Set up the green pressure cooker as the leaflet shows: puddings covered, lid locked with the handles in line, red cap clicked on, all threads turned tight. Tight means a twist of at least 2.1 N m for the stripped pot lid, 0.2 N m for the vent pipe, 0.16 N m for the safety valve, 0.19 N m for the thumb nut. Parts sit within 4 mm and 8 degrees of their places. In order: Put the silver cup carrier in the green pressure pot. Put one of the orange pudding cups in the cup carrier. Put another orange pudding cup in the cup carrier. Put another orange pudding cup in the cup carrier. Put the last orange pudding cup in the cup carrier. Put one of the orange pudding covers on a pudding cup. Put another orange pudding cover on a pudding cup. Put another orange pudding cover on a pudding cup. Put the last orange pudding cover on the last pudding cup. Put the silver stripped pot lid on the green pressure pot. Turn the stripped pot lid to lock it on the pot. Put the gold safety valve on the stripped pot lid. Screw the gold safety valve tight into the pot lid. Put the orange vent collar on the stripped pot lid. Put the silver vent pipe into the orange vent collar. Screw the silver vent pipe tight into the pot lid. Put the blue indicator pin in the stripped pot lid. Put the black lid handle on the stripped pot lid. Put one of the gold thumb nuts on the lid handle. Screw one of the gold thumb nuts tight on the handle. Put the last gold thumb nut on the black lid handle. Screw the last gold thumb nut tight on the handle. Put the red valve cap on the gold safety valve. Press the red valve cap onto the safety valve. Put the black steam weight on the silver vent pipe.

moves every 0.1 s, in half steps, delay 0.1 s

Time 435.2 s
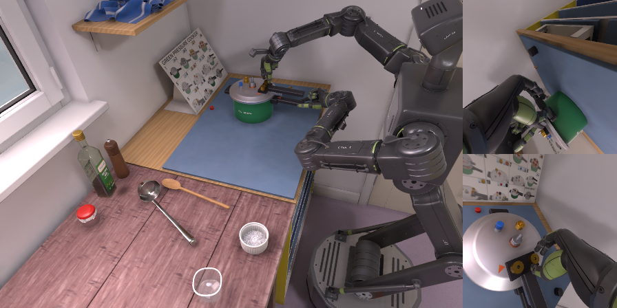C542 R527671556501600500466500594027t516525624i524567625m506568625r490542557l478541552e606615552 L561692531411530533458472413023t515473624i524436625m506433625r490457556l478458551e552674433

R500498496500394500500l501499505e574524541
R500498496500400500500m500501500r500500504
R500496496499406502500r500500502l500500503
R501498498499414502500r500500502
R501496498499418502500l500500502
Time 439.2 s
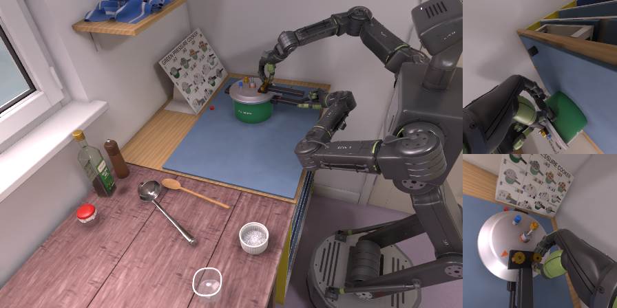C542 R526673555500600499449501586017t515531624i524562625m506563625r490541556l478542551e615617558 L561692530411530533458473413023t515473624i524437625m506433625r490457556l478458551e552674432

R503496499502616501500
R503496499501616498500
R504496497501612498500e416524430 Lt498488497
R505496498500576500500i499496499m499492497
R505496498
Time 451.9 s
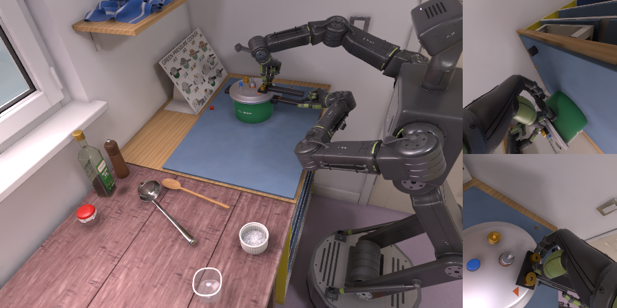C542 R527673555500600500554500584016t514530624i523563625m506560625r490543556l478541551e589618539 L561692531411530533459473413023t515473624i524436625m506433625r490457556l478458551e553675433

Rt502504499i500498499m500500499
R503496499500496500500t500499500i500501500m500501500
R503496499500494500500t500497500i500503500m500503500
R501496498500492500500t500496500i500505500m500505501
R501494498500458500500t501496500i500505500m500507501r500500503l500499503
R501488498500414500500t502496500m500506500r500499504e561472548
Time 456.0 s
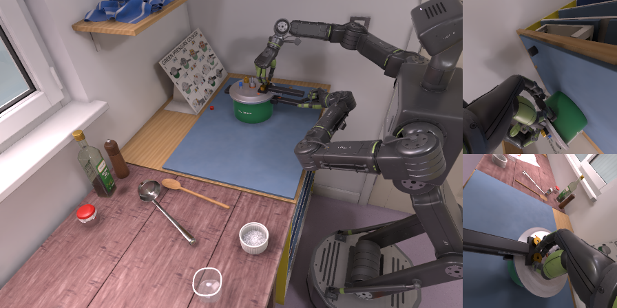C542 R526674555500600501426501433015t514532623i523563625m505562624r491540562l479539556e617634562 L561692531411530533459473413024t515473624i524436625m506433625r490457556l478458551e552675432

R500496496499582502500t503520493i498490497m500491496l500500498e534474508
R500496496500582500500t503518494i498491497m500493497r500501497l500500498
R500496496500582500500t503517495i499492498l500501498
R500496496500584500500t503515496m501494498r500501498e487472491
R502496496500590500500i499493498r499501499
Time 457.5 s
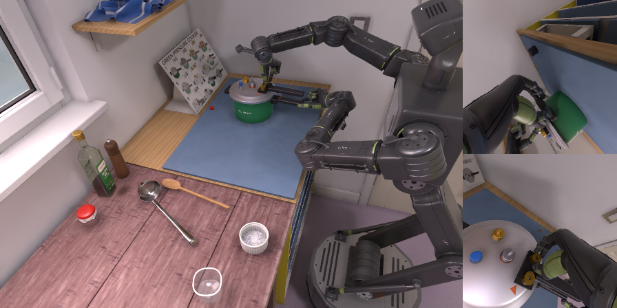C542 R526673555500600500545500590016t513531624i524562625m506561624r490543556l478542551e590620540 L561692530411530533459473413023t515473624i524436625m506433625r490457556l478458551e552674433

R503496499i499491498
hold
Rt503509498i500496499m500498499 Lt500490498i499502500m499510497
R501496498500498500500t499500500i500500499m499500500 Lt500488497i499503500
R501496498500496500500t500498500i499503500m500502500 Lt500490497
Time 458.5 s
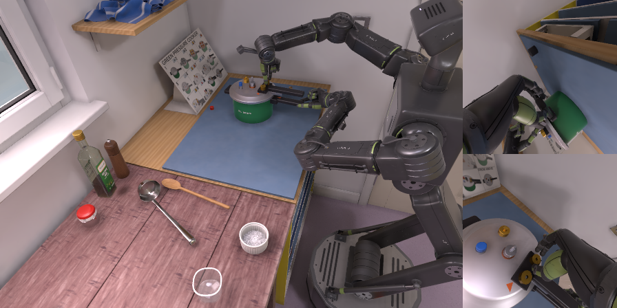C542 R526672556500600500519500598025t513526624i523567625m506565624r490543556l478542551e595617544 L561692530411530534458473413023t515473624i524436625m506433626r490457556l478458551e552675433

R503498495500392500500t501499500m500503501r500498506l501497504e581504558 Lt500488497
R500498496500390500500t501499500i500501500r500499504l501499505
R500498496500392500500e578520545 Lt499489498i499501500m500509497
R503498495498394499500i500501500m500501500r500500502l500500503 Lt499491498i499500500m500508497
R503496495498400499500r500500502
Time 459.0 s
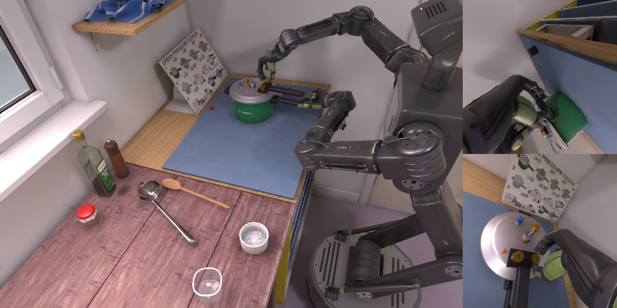C542 R526672556500600501433500574029t514525624i523569625m506568625r490541561l479539556e617618559 L561692531411530533458473413023t515473624i524437625m506434625r490457556l478458551e552675432

R499496497499410502500r500500502l500500502
R499498497499418502500r500500502
R502498496499420502500r500500502l501500501e504522506
R502498496499418502500
R501496498500418500500r500499501e468546497
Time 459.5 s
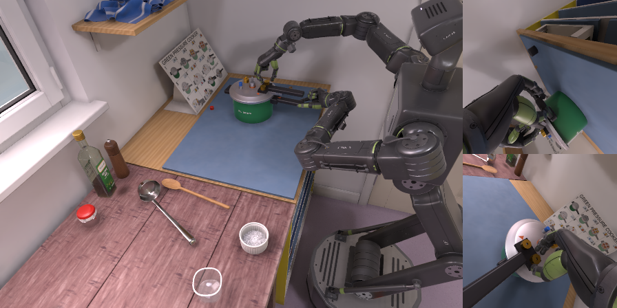C542 R526672555500600501400500498030t515524624i523569625m506569625r490541565l478539559e626625563 L561692531411530533458473413024t515473624i524436625m506433625r490457556l478458551e552675432

R502502496501410498500r500499501e445564489
R502508496500406500500e427560477 Li500502500
R503508495499434502500e444538479
R503502495499472502500
R504498496502494501500
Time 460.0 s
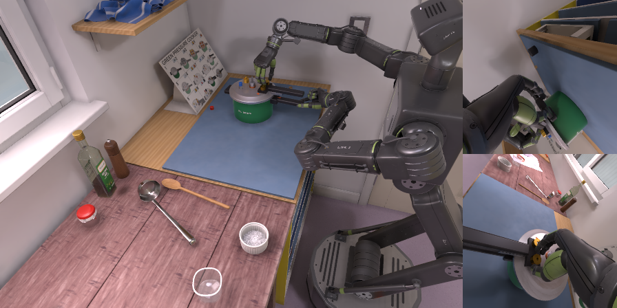C542 R526673555499600499430499428029t515524624i523568625m506569625r490540566l479539559e613637560 L561692531411530533458473413023t515473624i524436626m506433625r490457556l478458551e552674432

Ri501501501
hold
hold
Ri500501500
R501496498
R500496500
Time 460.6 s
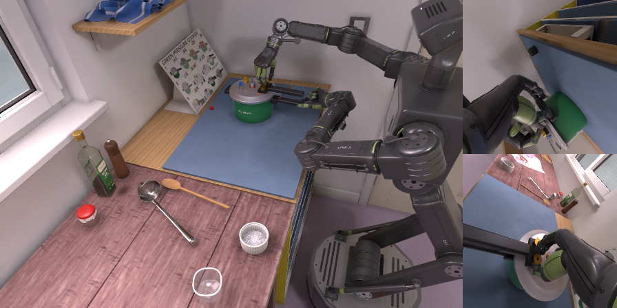C542 R526673555499600500431499428029t515524624i524569626m506569625r490540566l479539559e613638560 L561692530411530533458473413023t515473624i524436626m506433625r490457556l478458551e552674432

hold
R500498496
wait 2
R502498496500502500500t500504500i500495500m500495500
R502498496500504500500
R502498496500506500500t500504500i500495500m500495500
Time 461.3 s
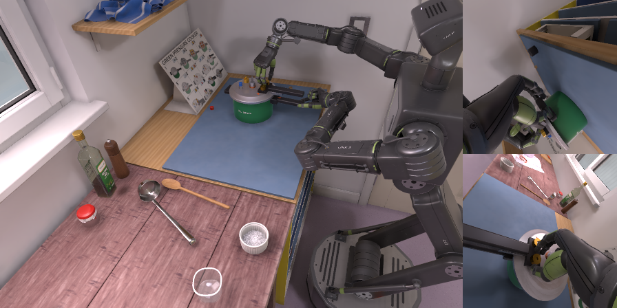C542 R526673555499600500431499428029t515524624i524568625m506569625r490540566l479539559e613638560 L561692531411530533458473413023t515473624i524436626m506433625r490457556l478458551e552674432

R502496496500512500500t501500500i500499500m501500500
R501496498501542498500t501508498i499497499m500497499r500500499l500500499
R501498498503574499500t502519494i499492497m500493496r500500497l500500498
R502496496502588501500t503529489i498487495m499487494l500500497
R502494496499588502500i498487495r500500497
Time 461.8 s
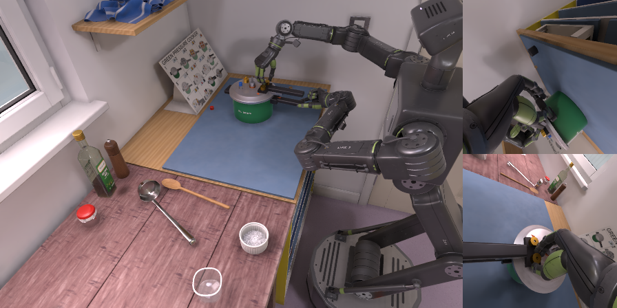C542 R526674556501600501411501454018t514529624i524563625m506562624r490540565l479539558e619637563 L561692531411530533458473413023t515473624i524436626m506433625r490457556l478458551e552674432

R500494496499586502500t505527490i497486495m499489496r500500497l501501497e520480505 Lt500490497i499502499
R500494496500586500500t505526490r500500497 Lt500488497i499503499m499509497
R499494497500588500500t505524491i498487496m500490496r500500497l501501498 Lt499491498i499501500m499508498
R499496497500592500500t505522492i498488496m500492496r500500497l500500498 Li499501500
R499496497500604500500t505520493i499490496m500493497l500500498 Lt499490497i499502499m500509497
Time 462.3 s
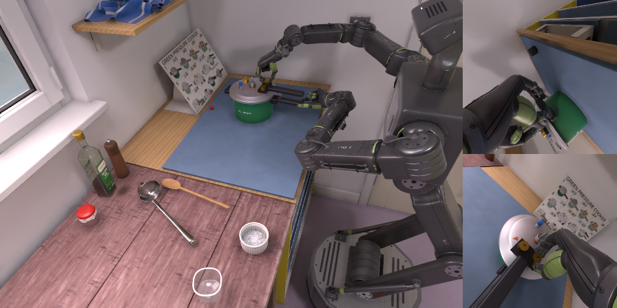C542 R526674555500600500406500533015t513531623i523562625m505561624r490540560l479540554e624633564 L561692530411530533458473413023t515473624i524436625m506433625r490457556l478458551e552674432

R501496498500612500500t505518495i498491497m500494498r500501498l500500498 Lt500488497i499504499
R501496498500616500500t505516495m500495498l500501498 Lm500510496
R500496500501618498500t508515496i498492498e408488446 Lt500487497
R499496497501618498500t511514496i499493498m500497499r499501499e405488435
R502498496501616498500t510514496i499494498l500501499e411474427
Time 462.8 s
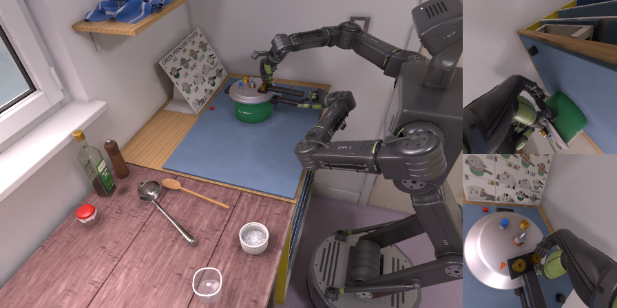C542 R526674556499600499469500595014t510531623i523561625m506560624r491541557l479541552e605630555 L561692530411530533458473413023t515473624i524436626m506433626r490457556l478458551e552674432

R502500496499612497500t510513496m500498499r499501499e418460417
R502496496501602498500r500502499e431464415
R501494498500562500500
R501496498500522500500t508515495i498491497
Rt507516495m500496498
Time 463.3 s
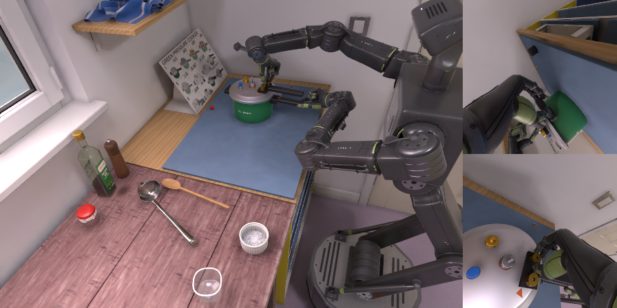C542 R526674555500600500562500579016t513531623i524562625m506560624r490542556l478542551e586623537 L561692530411530533458473413023t515472624i524436626m506433626r490457556l478458551e552674433

R503496499t507518495i498488497m500495499
Rt506514497i499491498m500496499
Rt502505499i500497499m500499500e499492493
R501496498498498499500t500499500i500501500m500502500
R501496498498496499500t500497500i500504500m500504500
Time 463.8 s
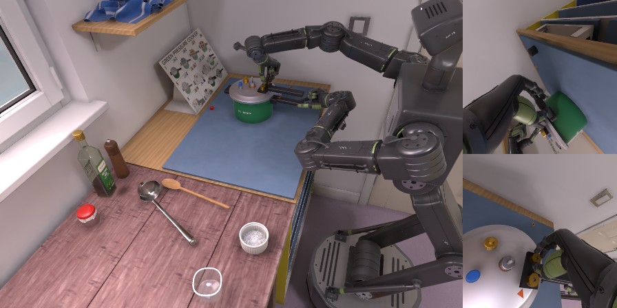C542 R526673555500600500565500576016t513530624i523562625m506560624r490543556l478542550e586622536 L561692531411530533459473413023t515472624i524436626m506433626r490457556l478458551e552674433

R501496498498488499500t501496500i500505500m500505500e504488500
R504492497498454499500
R504486497500420500500m500503500
R504488497499404502500t501499500i500501500m500503500r500499502l500499501e569474559
R503494495498400499500t501499500i500501500m501503501r500498506l501498505e572490558
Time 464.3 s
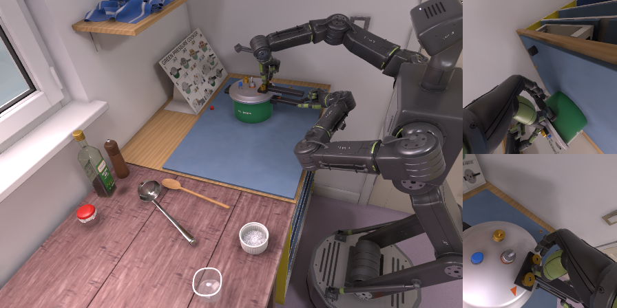C542 R526672556500600500535500593026t514526624i523568625m506566624r490543556l478542550e593617542 L561692530411530533458473413023t515472624i524436626m506433625r490457556l478458551e552674433

R503498495500400500500r500499504l500498504
R500498496500400500500r500497504l501499506
R500496496500400500500m500501500r500499505l500499504
R503496495500400500500l501500504e572516540
R503498495500402500500l500500502
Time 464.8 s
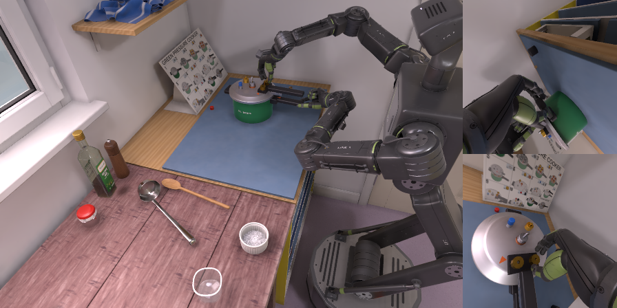C542 R525672556501600500444500583029t514525624i523569625m506569625r490540563l479539557e614617557 L561692531411530533458473413023t515473624i524436626m506433625r490457556l478458551e552674433

R502498496499406502500r500500502
R501498498497412501500r500500501l500500501 Lt499488497
R501496498498418499500
R502500496500420500500
R502504496499420502500
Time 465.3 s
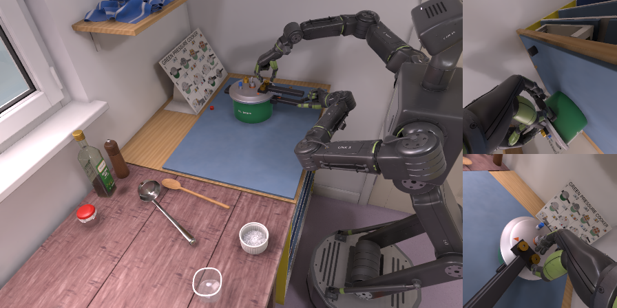C542 R526672555501600500401501511029t514525624i523569625m506569625r490540566l478539560e625624563 L561692531411530533458473413023t515473624i524436626m506433625r490457556l478458551e552675432

R501506498499422502500e474552498
R502504496501448503500
hold
Lt499490497i499503499m500509497
R502496496501500498500 Lt498491498i499502499
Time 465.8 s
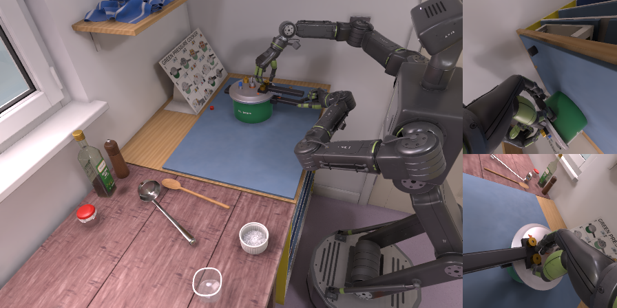C542 R525673555499600500409499459029t514525624i523569625m506569625r490540566l478539560e622632563 L561692531411530533458473413023t515473624i524436626m506433625r490457556l478458551e552674432

Lt499490497i499503499
R502498496500500500500 Lt499488497m500510497
Rt501503500i500496500m500496500 Lt499491498i500502499m500508497
R504498497500502500500t501504500i500495500m500495500 Lt499492498
R501498498500504500500
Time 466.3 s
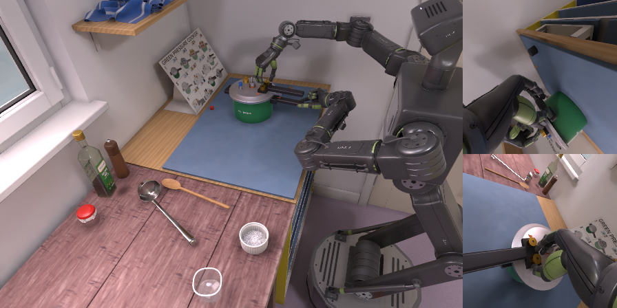C542 R525673555499600500409499459028t515525624i523568625m506569625r490540566l478539560e622632563 L561692531411530533458473413023t515473624i524436625m506433626r490457556l478458551e552674432

R501496498500504500500t500503500i500496500m500495500 Lt499490497m500509497
R502496496502508501500t500501500i500499500m500499500 Lt499489497i499503499
R502496496502536501500t501512497i499494498m500495498r500500498l500500498 Lt499487496i499504499m500510496
R502498496501566498500t501516495i499493497m500494497r500500497l501500497 Lt499488497
R502496496500580500500t501511497i499495498m500496498 Lt499492498i499502500m500508497
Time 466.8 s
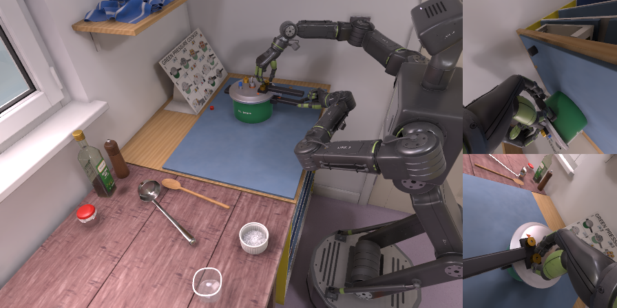C542 R525673556500600500404500472019t515529624i523563625m506563625r490540566l478539559e623631564 L561692531411530533458473413023t515473624i524436625m506433626r490457556l478458551e552674432

R502496496500584500500t502512496i499494498m500496498r500500497l501501497 Lt499491498m500509497
R502496496500586500500t503514496i499493498m499495498r500500497 Lt499489497i499503499
R501496498500592500500t503517495i499491497m499493497l500500498 Lt499488497i499504499m500510497
R501496498500598500500t503519494i499490497m500492497r500500497l500500498e449474477
R501496498502602501500t503521492i498489496l500500498 Lm500510496
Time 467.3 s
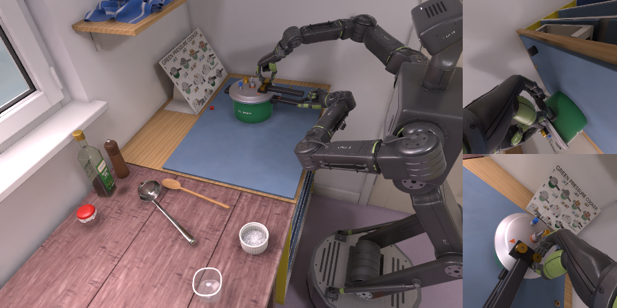C542 R526674556501600500413501549016t515531623i524563625m506561624r490540561l479540555e622626563 L561692531411530533458473413023t515473624i524436625m506433626r490457556l478458551e552674432

R501496498502602501500t504522492i498489496m500492496r500501497l500501498
R501496498500602500500t507522492i498487496m499490496l500501498e420488454
R501496498500602500500t508521493i498488497m499491497r500501498l500501498
R501496498501602498500i498489497m500492497
R501498498499602497500t508520494i498490497m500494498r499501499l500501499e419500433
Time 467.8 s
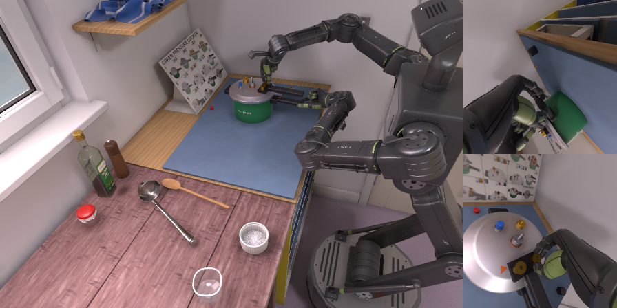C542 R526674556499600500489500599015t512531623i524561625m506560624r490541557l478541552e603622552 L561692531411530533458473413023t515473624i524437625m506433625r490457556l478458551e552675432

R504498497498602499500t508517495i498492497m500496498e426480423
R504498497500592500500t508514496i498493498m500497499r499501499e432488424
R501496498500556500500t508512497i498494498m500498499r500502499
R501496498500520500500t507511497i499495498
Ri499494498m500498499
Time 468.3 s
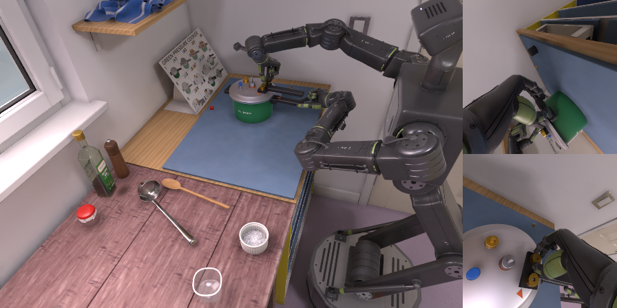C542 R526674555500600500562500578016t513530624i523562625m506560624r490542556l478542551e586620536 L561692530411530533458473413023t515473624i524436625m506433625r490457556l478458551e552674433

hold
R501498498t504509498i499495499
R500504500499498502500t501502500i500499500m500499500
R497508501499496502500t500499500i500501500m500501500
R498508499498494499500t500497500i500504500m500504500
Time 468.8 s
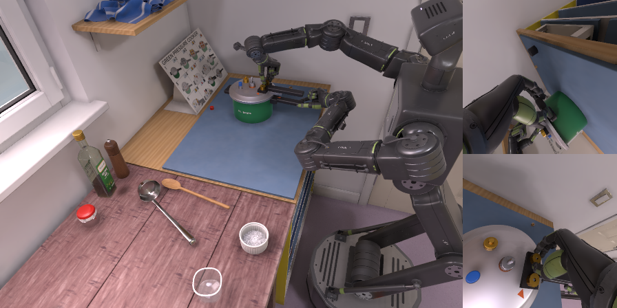C542 R526674555500600501565500576017t514529624i523562625m506560624r490543556l478542551e586621536 L561692531411530533458473413023t515473624i524436625m506433626r490457556l478458551e552674433

R499502497498484499500t501496500i500506500m500505500
R500488496498450499500e533474528
R502478496498414499500i500502500m500502500e560460550 Lt499492498i499502499m500508497
R504482496500394500500i500501500m500502500r500499501l500499501e576468562
R504492496499388502500m500503501r500499502l500500503e584488566 Lm500509497
